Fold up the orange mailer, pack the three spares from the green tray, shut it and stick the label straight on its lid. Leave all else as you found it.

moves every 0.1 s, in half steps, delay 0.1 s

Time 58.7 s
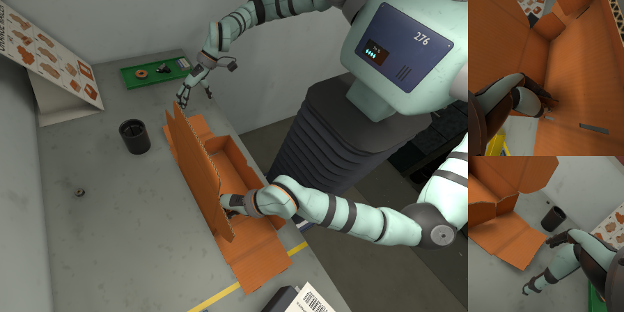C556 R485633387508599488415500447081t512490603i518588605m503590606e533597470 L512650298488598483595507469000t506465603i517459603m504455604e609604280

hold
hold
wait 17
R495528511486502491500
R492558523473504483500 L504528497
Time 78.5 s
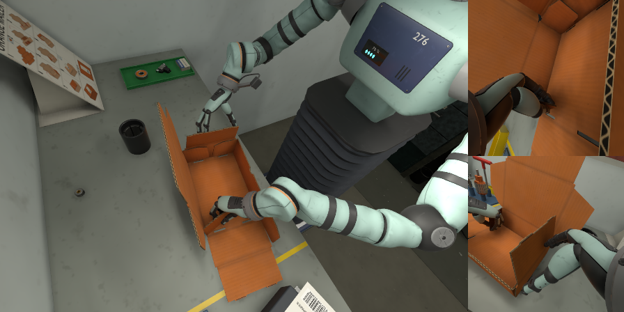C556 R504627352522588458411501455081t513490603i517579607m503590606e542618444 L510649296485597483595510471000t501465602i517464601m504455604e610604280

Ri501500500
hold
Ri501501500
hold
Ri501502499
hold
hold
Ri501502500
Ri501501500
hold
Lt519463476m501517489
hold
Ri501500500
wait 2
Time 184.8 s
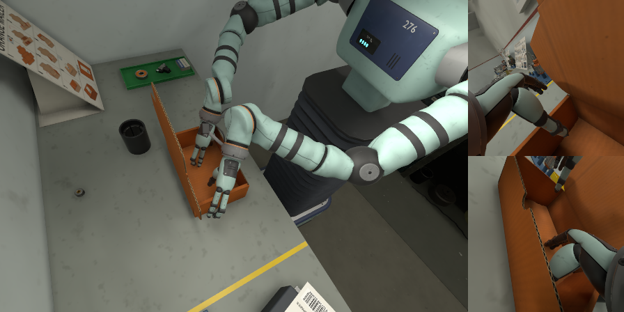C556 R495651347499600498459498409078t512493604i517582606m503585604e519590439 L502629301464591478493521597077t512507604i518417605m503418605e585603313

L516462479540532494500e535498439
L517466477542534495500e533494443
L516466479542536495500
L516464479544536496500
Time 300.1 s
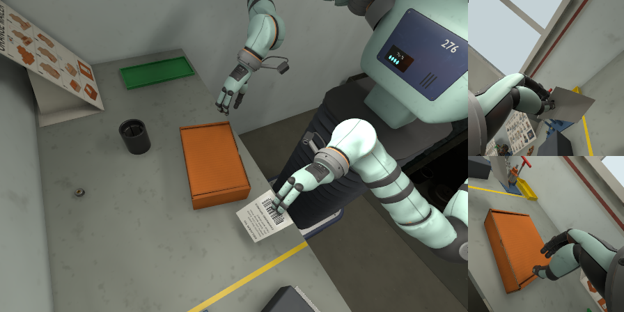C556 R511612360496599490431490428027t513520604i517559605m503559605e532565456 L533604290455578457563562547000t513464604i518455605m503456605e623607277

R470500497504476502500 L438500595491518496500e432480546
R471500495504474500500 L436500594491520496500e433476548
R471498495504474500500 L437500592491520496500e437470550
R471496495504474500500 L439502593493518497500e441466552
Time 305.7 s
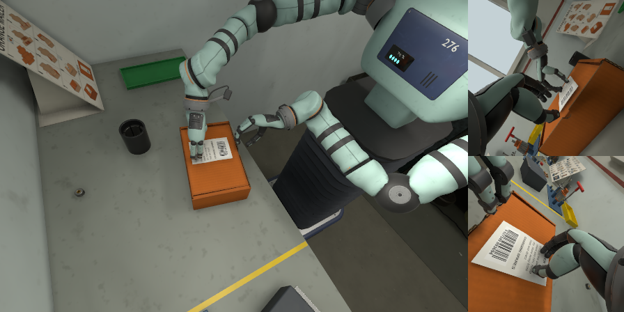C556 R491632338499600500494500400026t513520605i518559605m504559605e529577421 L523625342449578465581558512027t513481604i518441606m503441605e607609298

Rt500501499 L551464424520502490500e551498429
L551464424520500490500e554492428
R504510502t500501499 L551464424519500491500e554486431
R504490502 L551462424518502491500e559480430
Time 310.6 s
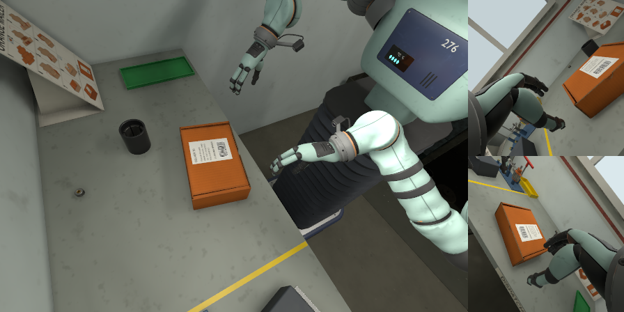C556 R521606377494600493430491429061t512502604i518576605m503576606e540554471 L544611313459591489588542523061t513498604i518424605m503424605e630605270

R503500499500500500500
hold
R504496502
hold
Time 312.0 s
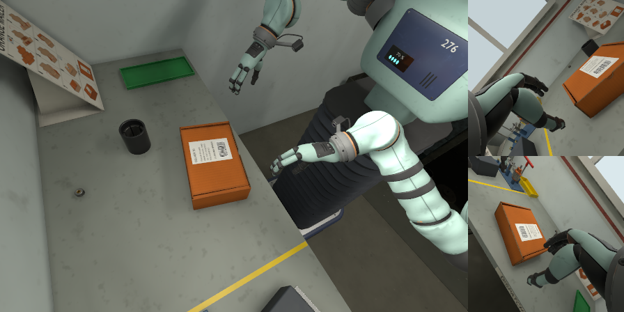C556 R521606377494600493430491429061t512502604i518576605m503576606e540554471 L544611313459591489588542523061t513498604i518424605m503424605e630605270

hold
hold
hold
hold
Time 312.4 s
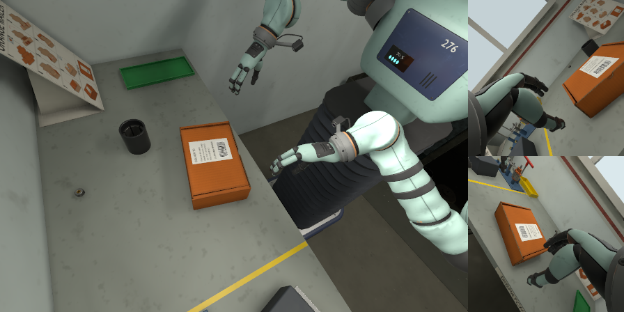C556 R521606377494600493430491429061t512502604i518576605m503576606e540554471 L544612313459591489588542523061t513498604i518424605m503424605e630605270

done
